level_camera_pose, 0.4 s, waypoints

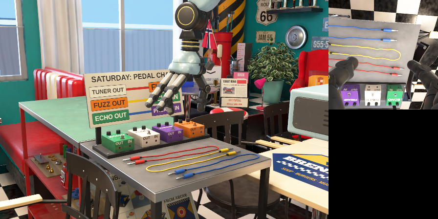R 72 215 1075, -4 100 -3, -81 -5 -58, 99, tips 0 -62 176, 30 123 158, 0 60 178, -30 123 158. Camera 436, 0 21 98, 100 -1 0
R518554519496600497419495442099t500500500i500500500m500500500r500500500

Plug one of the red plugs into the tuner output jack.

R512560522496600496433495426071t500512500i500502499m500483494r500502499
